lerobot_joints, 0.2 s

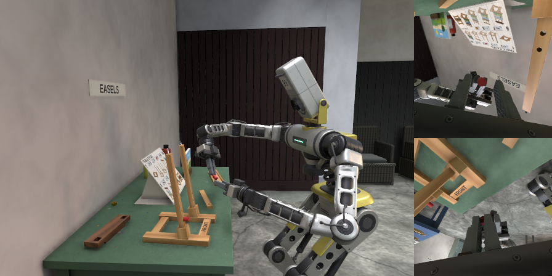R joints 95 34 -91 82 121 -68 93, 503 -44 871, -5 60 -80, -77 -54 -35, 6. L joints 20 32 -37 108 109 -18 -83, 480 12 836, 51 -86 10, 81 52 27, 38. Torso joints 250. Base. Camera 750 1114 1198, -19 -97 -14, -98 19 -1
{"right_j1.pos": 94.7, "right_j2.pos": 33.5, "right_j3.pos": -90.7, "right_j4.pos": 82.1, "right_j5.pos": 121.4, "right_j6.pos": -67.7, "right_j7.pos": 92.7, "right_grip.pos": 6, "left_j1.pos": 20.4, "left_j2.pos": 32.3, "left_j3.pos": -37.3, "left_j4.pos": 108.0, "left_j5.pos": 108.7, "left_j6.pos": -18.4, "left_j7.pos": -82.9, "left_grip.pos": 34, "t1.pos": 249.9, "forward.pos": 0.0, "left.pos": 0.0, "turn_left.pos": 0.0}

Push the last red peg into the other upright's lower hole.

{"right_j1.pos": 94.8, "right_j2.pos": 33.5, "right_j3.pos": -90.7, "right_j4.pos": 82.0, "right_j5.pos": 121.5, "right_j6.pos": -67.8, "right_j7.pos": 92.7, "right_grip.pos": 0, "left_j1.pos": 22.1, "left_j2.pos": 33.2, "left_j3.pos": -39.4, "left_j4.pos": 108.0, "left_j5.pos": 110.3, "left_j6.pos": -16.7, "left_j7.pos": -83.3, "left_grip.pos": 34, "t1.pos": 249.3, "forward.pos": 0.1, "left.pos": 0.0, "turn_left.pos": 0.0}
